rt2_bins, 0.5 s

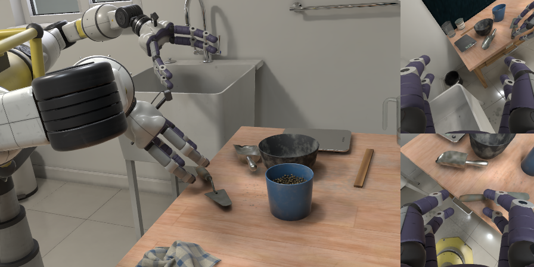R 605 -64 56, 63 16 -76, 26 -97 0, 94, tips 30 -62 235, 29 58 234, -29 61 235, -29 -54 234. L 631 395 247, 66 -56 -49, -74 -55 -37, 202, tips 29 117 235, 29 -117 235, -29 -117 235, -29 117 234. Camera 654 -1218 583, -1 93 -36, 99 -3 -10

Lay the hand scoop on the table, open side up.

0 128 128 127 128 128 128 158 128 134 128 128 122 128 128 122 128 128 134 128 128 128 128 128 128 128 0 128 128 128 128 128 128 128 128 128 128 128 128
